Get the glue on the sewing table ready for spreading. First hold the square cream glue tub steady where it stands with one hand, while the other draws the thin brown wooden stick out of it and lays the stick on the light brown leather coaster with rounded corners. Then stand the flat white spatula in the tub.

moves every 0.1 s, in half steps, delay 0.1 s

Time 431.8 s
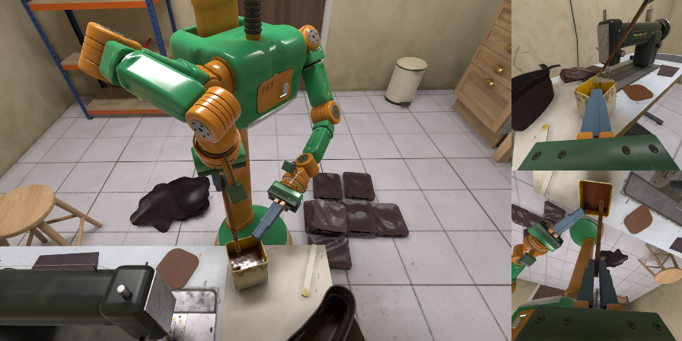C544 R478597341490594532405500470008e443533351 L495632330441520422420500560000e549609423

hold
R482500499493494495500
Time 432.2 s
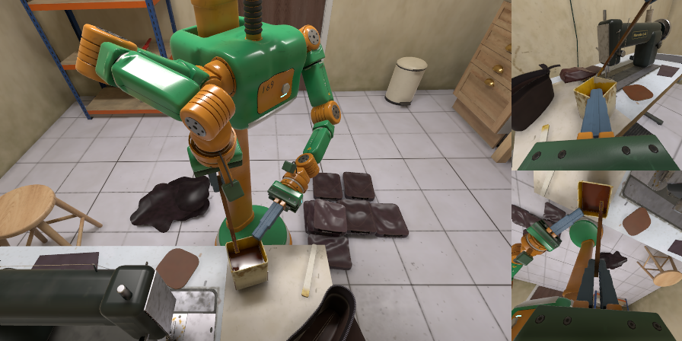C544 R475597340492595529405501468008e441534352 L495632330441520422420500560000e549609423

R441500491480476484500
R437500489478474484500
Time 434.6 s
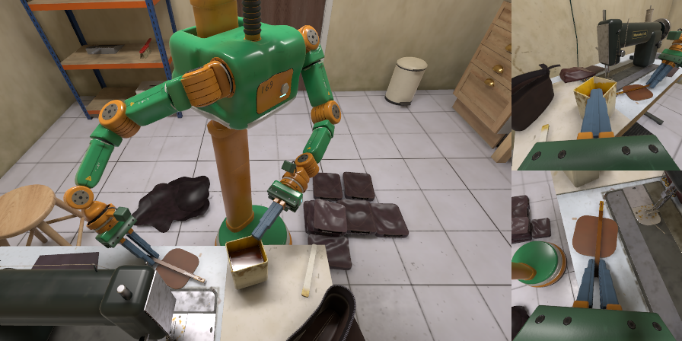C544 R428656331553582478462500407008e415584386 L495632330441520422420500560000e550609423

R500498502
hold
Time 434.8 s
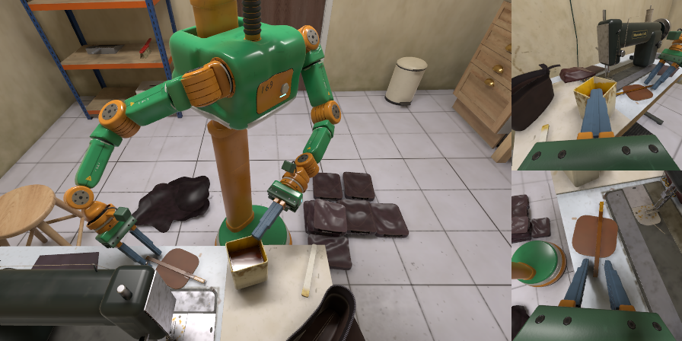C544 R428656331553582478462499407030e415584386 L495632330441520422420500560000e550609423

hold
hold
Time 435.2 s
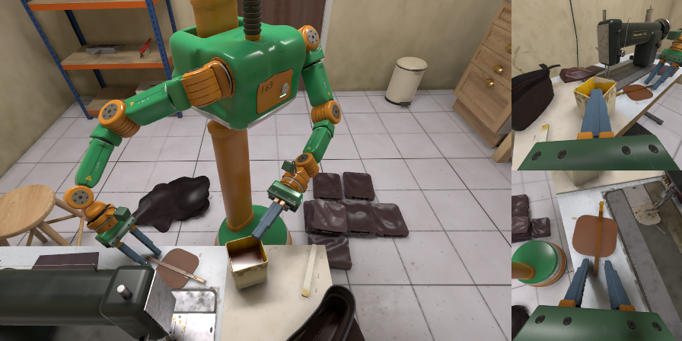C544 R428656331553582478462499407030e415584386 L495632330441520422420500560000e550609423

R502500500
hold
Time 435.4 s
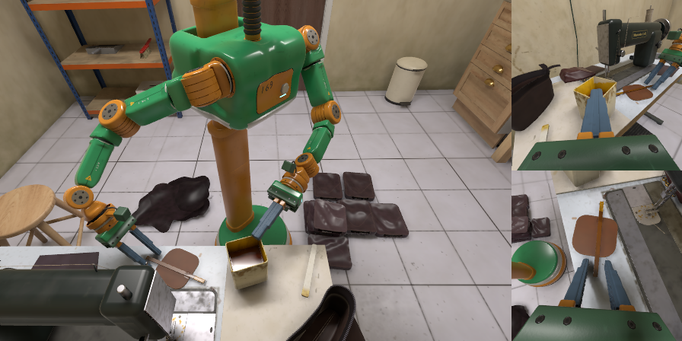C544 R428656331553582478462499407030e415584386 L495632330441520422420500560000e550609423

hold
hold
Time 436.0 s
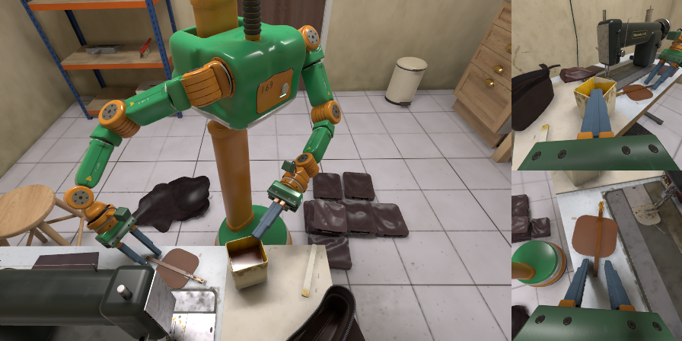C544 R428656331553582478462499407030e415584386 L495632330441520422420500560000e550609423

hold
R510478502504504501500 L515486521e524496512
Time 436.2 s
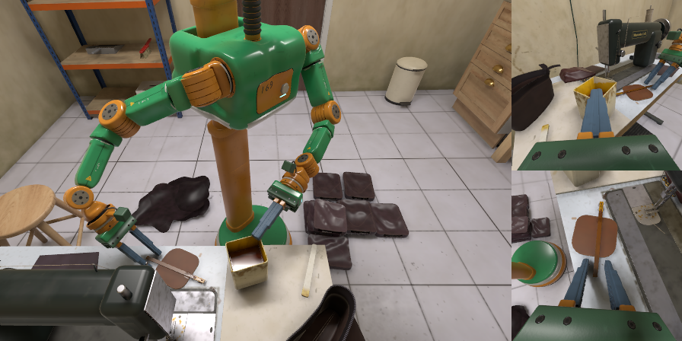C544 R428656331553582478462499407030e415584386 L495632330441520422420500560000e550609423

R522456504511510504500 L529468542
R545448512521518508500 L549458557504500499500
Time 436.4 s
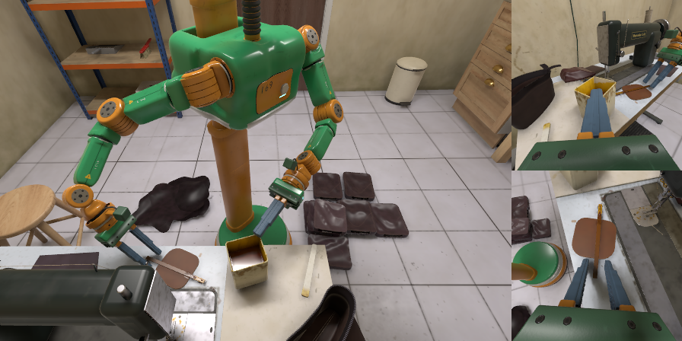C544 R429653331552583479460501408030e414582386 L496630333441521422420500560000e552609424

R564452518529526509500 L568462563509498494500
R578460520537532509500 L586474566519494487500
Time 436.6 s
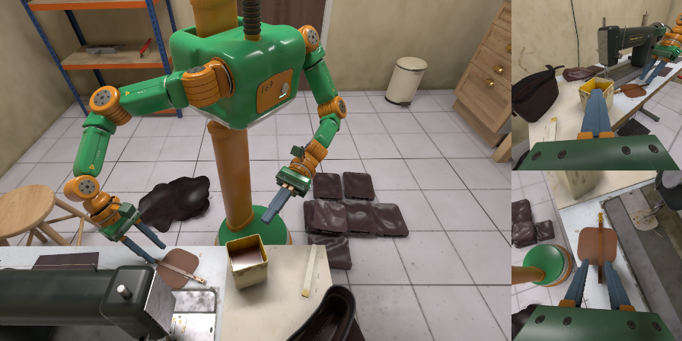C544 R434648332546587482453507412030e412576388 L502625339442523422420499560000e557610430

R586466521541534509504e502444458 L594488566525492484500e526492535
R589468522543536512500e508456445 L601498563530492481500e563462548
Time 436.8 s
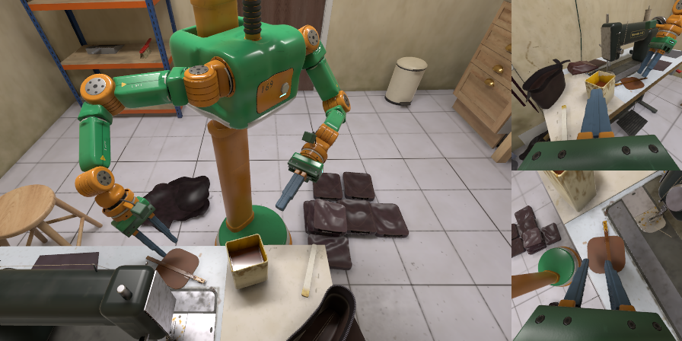C544 R442644334541591490442517420031e412568386 L512623346445532423418499558000e562610438

R589468524543538512500e513468437 L604502565532494481540
R589466524543538512500e521482427 L608500566532494481540
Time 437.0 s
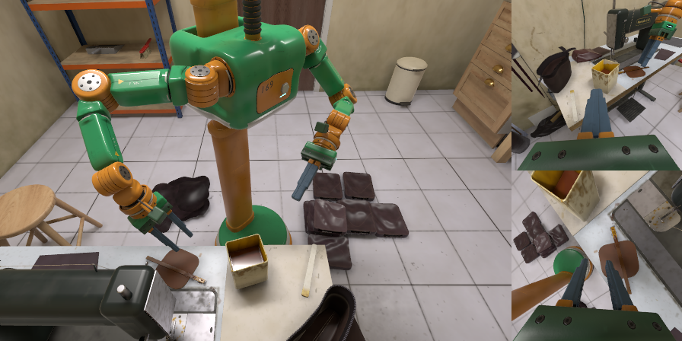C544 R451640335535594499431525432034e412563380 L522623353450544426417499555000e567607443

R588466522540538513500e526498425 L608500568534492480540
R587466514529536519500 L607500570534492478532
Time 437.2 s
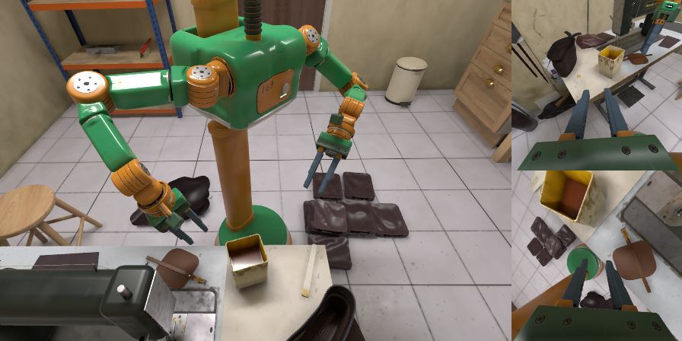C544 R460637337530595509421530446034e414560372 L534623359455556430415498553038e575600447

R586468505515534527500 L605500570534492480500
R586472499502534533500 L605500570532494479500
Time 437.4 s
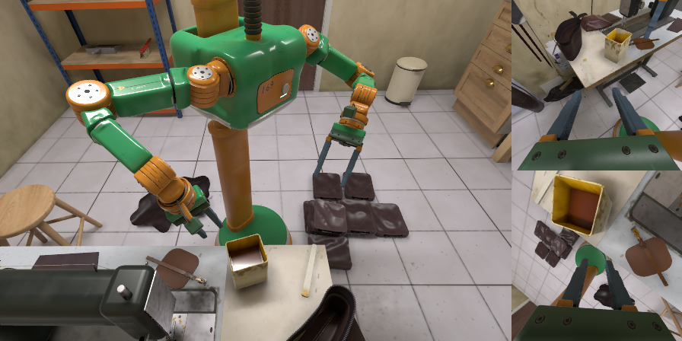C544 R469633338523596514412527460034e418561364 L545623367463568437413498550060e579594452

R583474490491532539500 L604500567532494479500
R584472485484532544500 L591498559529494483500
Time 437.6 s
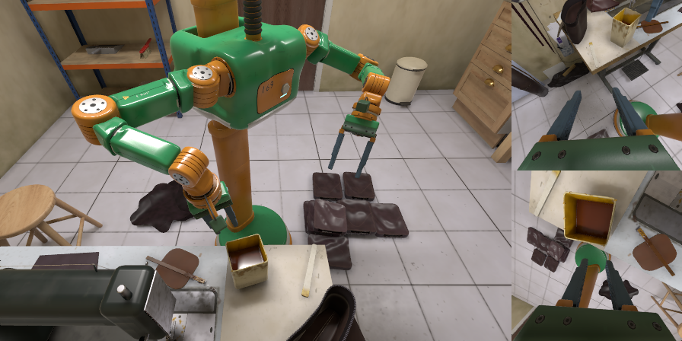C544 R478630337511599511405514471034e424563354 L557622374469577444412499547060e582588456

R584472483482532544500 L575496548525494486500
R588486487478532533500e649520439 L543498530
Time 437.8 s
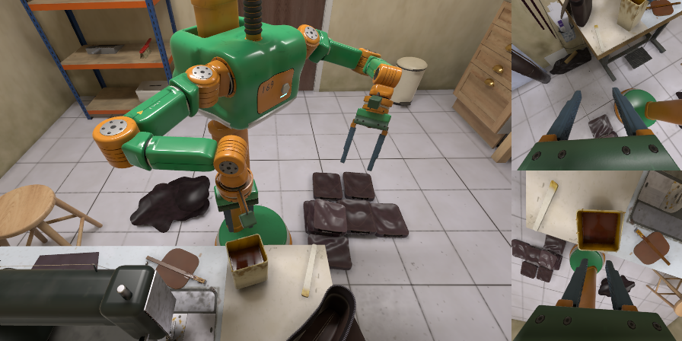C544 R487627335495600504402496482034e436568343 L566622379475584451411499545060e584584458

R591504494474532522500 L514500515505500497500
R595528501468532508500 L499500506
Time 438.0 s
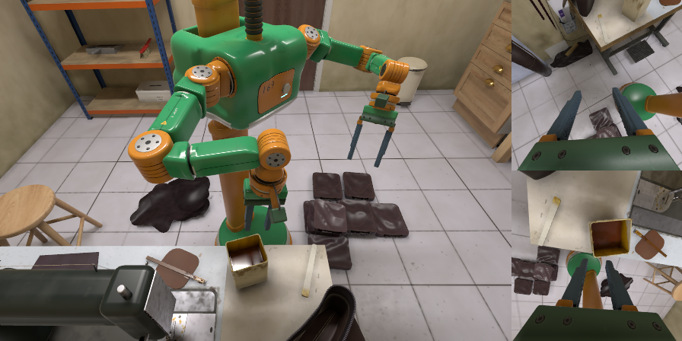C544 R496626333483599497402483494034e452571336 L570622381477586454410499544060e584582458

R602548508462530495500
R606560511460528485500
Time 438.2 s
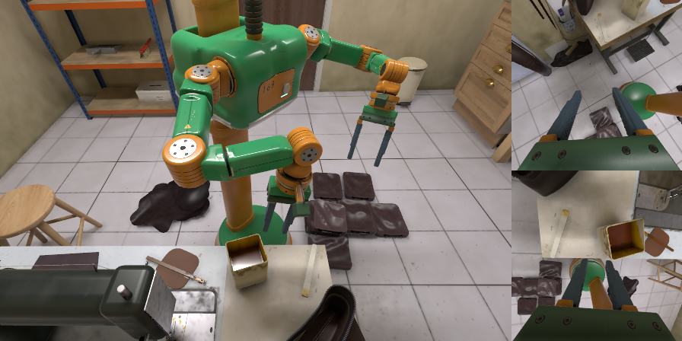C544 R507630333480597487402480508034e466572334 L569622382477586455410500544060e584582459

R606564511461528481500
R592558508465524481500
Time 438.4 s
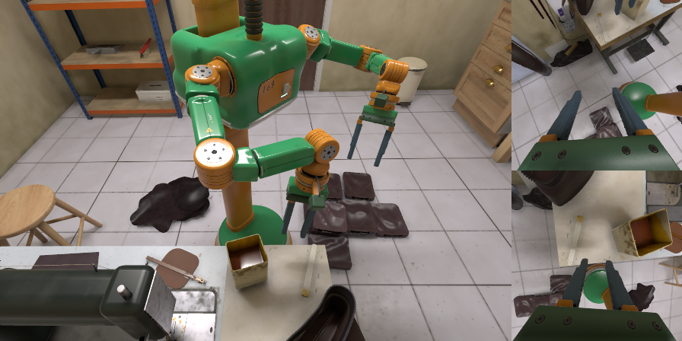C544 R519636333482595475403487521034e478576336 L569622382477586455410500544060e584582458

R572546507472518485500 L500498502500500500500
R540526505483510491500 L498498502
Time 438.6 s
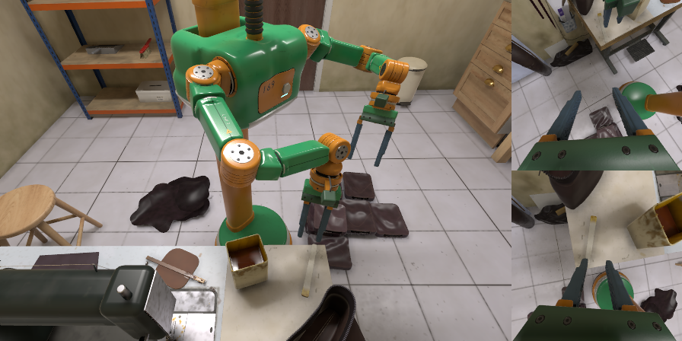C544 R528642334484592464405495530034e488580340 L570622382477586455410500544060e584582458

hold
L496500499
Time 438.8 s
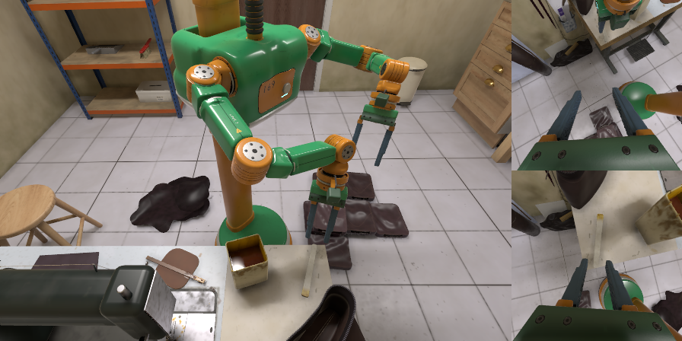C544 R532643335485590460406499533034e493582343 L570622382477586455410500544060e584582458

R496502499
hold
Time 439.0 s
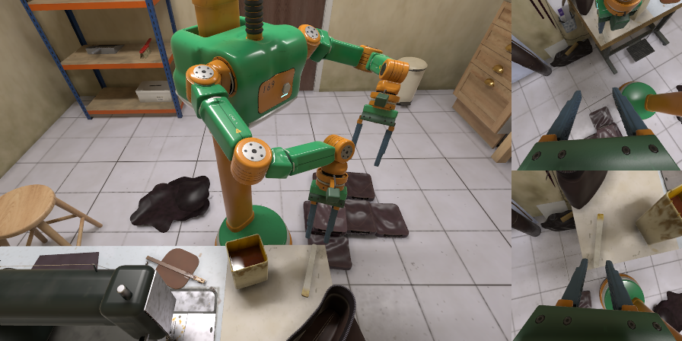C544 R531644335485590460406499533034e493582343 L569622382477586455410500544060e584582458

hold
R496502499 L498500500
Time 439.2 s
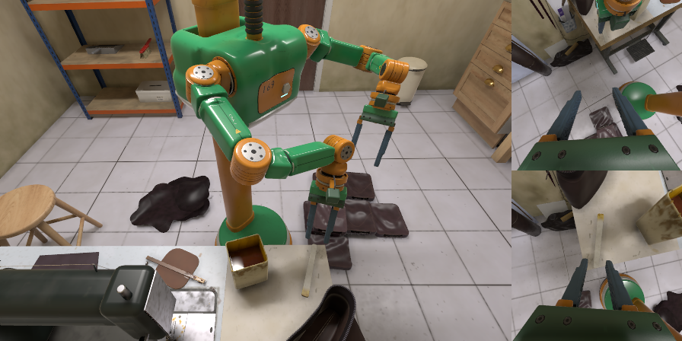C544 R531644334486591460406499533034e493582343 L569622382477586455410500544060e584582458

R494502499
L496500499
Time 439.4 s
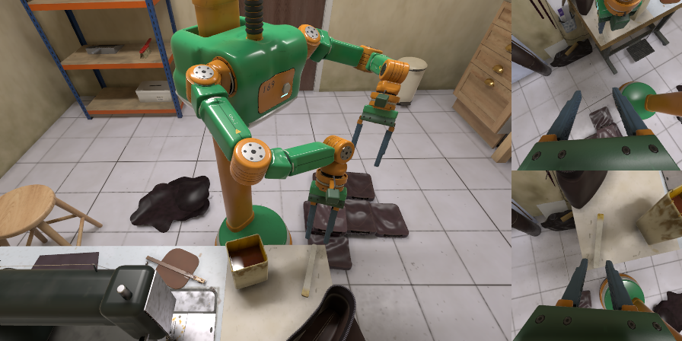C544 R531644334486591460406499533034e492582343 L570622382477586455410500544060e584582458

hold
hold
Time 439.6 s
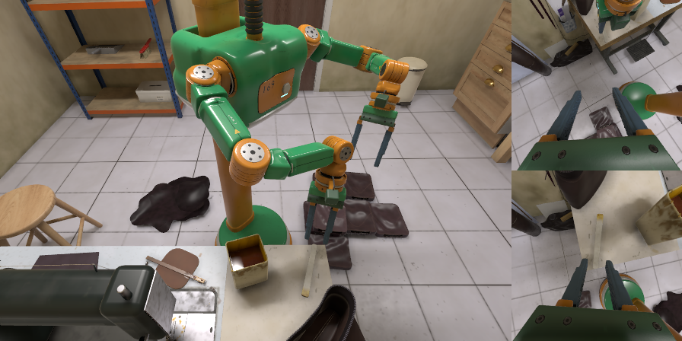C544 R531644334486591460406499533034e492582343 L569622382477586455410500544060e584582458

hold
R498518498
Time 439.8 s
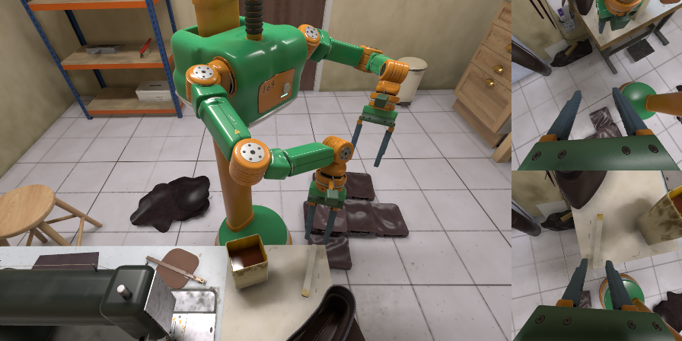C544 R531644334486591460406499533034e492582343 L569622382477586455410500544060e584582458

R497536495500500498500
R495544493
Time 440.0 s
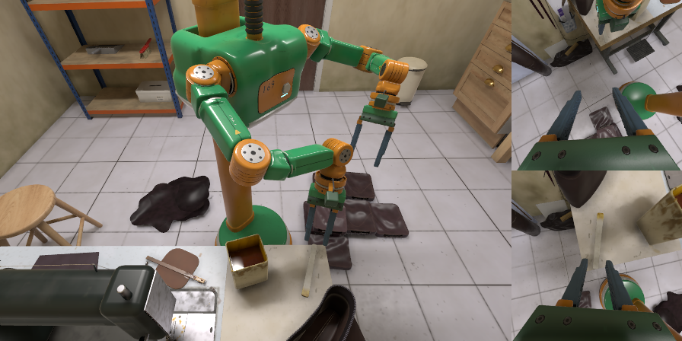C544 R531647334485591460406499533034e492583343 L569622382477586455410500544060e584582458

R495542493
R497534495
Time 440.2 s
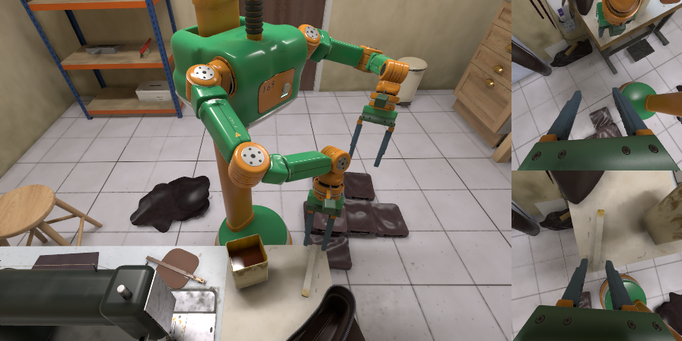C544 R531651333486591460406500533034e491585344 L569622382477586455410500544060e584582458

R498522500
R498510500
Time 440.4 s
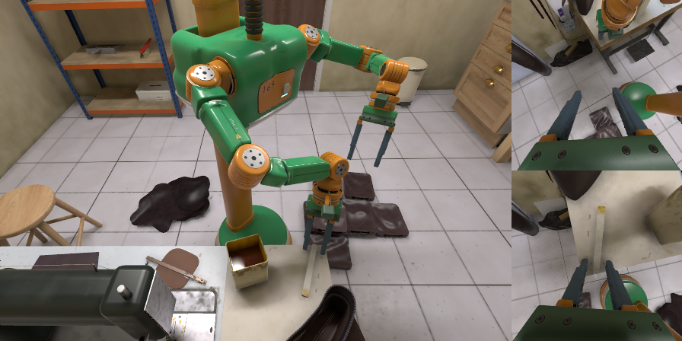C544 R530655332486591460406500533034e491587345 L569622382477586455410500544060e584582458

R498504502
hold
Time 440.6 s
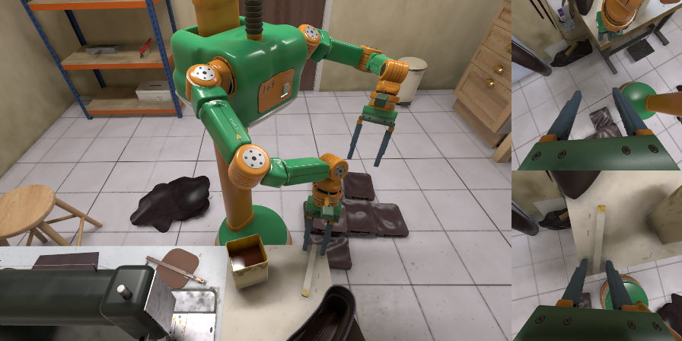C544 R530655332486591460406500533034e492587345 L569622382477586455410500544060e584582458

hold
R498500500
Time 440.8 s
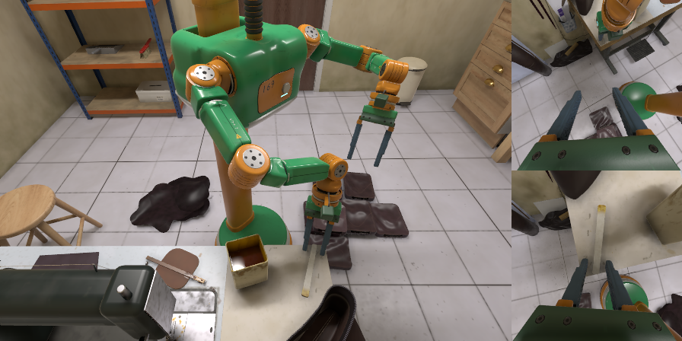C544 R530655332486591460406500533034e492587345 L569622382477586455410500544060e584582458

R498500500500500498466
hold
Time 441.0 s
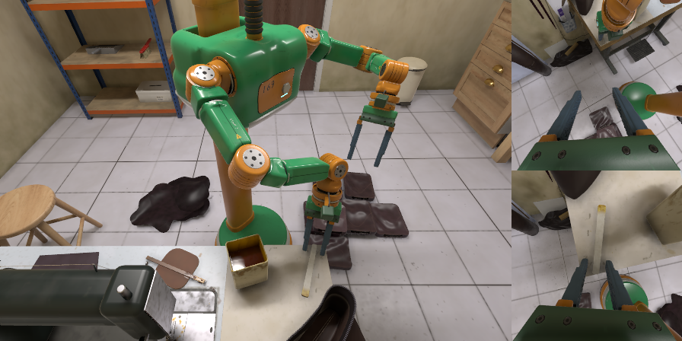C544 R530655332486591460406500533034e491587345 L569622382477586455410500544060e584582458

hold
R498498502
